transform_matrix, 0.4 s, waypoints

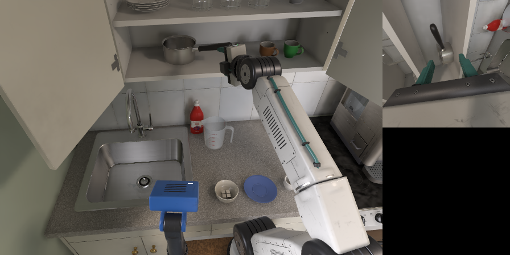R 623 52 598, 93 22 -29, -26 -16 -95, 60. Camera -98 207 963, 74 -5 -67, -8 -100 -2
matrix: 0.259 -0.263 0.929 0.623 -0.962 -0.159 0.223 0.052 0.089 -0.952 -0.294 0.598; gripper: 0.060

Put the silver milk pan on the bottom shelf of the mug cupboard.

done
